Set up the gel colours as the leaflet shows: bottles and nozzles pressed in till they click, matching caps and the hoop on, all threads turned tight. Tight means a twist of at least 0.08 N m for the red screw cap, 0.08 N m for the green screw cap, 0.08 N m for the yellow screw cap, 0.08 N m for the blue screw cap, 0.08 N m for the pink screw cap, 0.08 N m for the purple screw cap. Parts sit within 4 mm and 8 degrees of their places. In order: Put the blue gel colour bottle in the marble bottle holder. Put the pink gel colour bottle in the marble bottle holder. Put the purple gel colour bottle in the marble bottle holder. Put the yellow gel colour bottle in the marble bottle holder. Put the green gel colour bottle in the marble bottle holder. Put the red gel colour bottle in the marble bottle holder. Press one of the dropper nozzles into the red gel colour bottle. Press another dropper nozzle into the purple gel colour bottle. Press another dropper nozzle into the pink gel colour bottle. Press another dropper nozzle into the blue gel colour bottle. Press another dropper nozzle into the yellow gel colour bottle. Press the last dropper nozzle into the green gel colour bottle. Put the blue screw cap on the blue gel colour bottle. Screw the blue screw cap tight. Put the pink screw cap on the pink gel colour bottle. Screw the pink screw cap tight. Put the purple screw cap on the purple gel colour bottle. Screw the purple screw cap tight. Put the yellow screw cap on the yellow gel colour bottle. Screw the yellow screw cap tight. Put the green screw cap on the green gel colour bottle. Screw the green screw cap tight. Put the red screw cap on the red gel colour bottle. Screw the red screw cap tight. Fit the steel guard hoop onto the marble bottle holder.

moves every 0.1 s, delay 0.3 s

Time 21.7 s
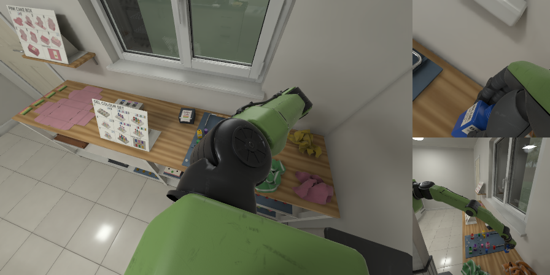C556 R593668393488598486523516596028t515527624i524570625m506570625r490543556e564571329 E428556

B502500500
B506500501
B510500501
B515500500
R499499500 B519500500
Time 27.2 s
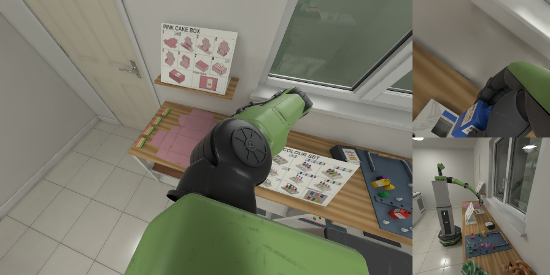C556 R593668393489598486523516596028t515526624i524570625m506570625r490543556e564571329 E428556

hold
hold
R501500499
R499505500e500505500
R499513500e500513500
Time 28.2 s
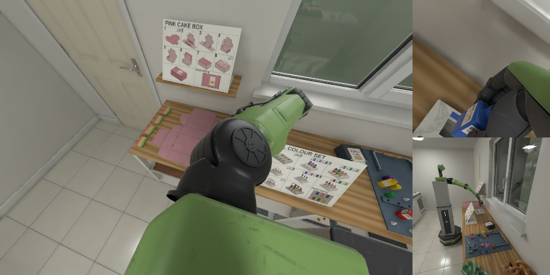C556 R592669393489598486523516596028t515526624i524570625m506570625r490543556e564572328 E428556

R500524500e500524500
R500522500e500522500
R501518501e500518502
R500509501
hold
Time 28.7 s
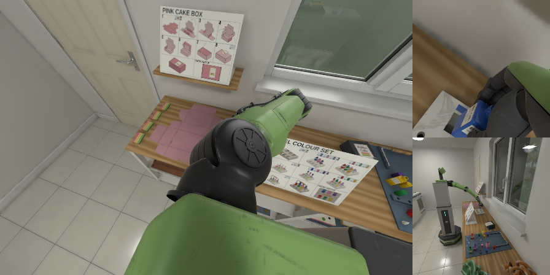C556 R592669393489598487523516596028t515526624i524570625m506570625r490543556e564572328 E428556

hold
hold
hold
R497502505501500498500
R493503509503501496500
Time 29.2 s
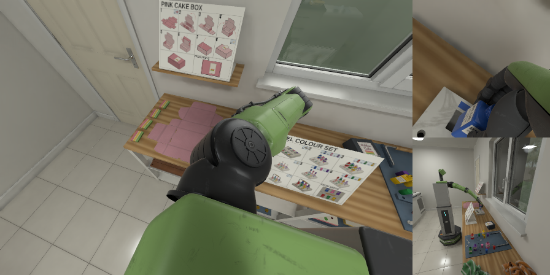C556 R592668394489598486523516596028t515526624i524570625m506570625r490543556e564571329 E428556

R494506507504502495500
R497507501504502495500
R499506498503501496500
R500502499
hold
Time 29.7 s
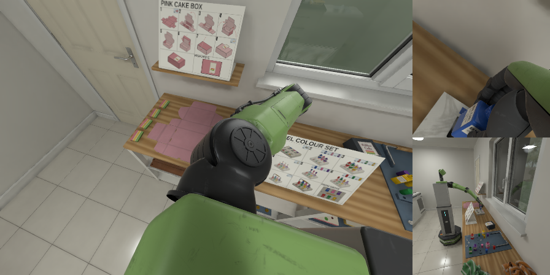C556 R591670396495599490526511596028t515526624i524570625m506570625r490543556e563570330 E428556

hold
R500501500501501500500
R499504500502501499500
R498506499503501497500
R497507498503500496500t502527491i498487497m500488496
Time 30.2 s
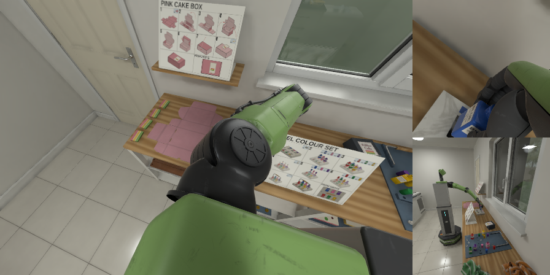C556 R591670396497600492527509596028t515526624i524570625m506570625r490543556e563570330 E428556

R497508498503500495500t504540482i498480493m500481492r500500501
R496509498504501494500t505543479i497477492m499479491
R498509498504501496500t506543478m499478491
R499510498503500499500r500500499
R500512499
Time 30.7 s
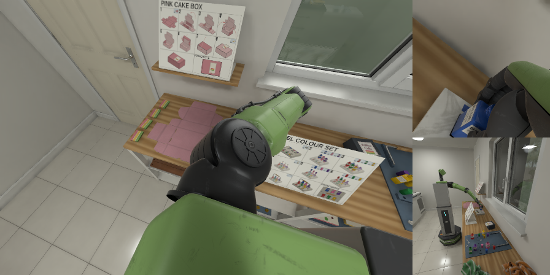C556 R590675396504600497528502596027t515527624i523569625m507570625r490543556e563572329 E428556

R500513499502499501500
R501512499502500500500
R501511498502500500500
R501514498
R501515499
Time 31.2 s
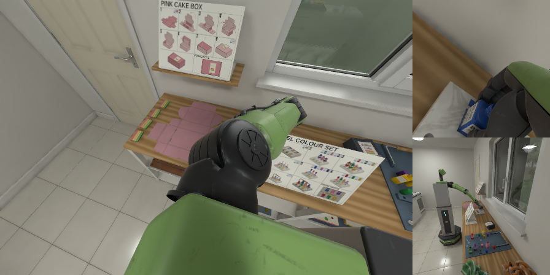C556 R590679396505600501528498596027t515528624i522570625m507570625r490543555e563579327 E428556

R501515498500500501500
R501514499t505540482i499478493m499479492
R500509499499500501500t503533487i499482495m499483494r500501500
R500505500t502525492i499487497m499487496
R499501500498500501500t501519495i499490498m499490497
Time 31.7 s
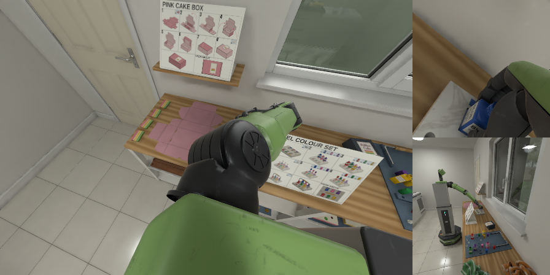C555 R591680397506600503528496596027t515527623i523569625m507570625r490543555e562582327 E428556

R499497499t501516496i499492498m499493498
R499497499499500500500t501514497i499493499
R499496499
Rt501519495i499491498m500491497
R500496499t501520494i499489497
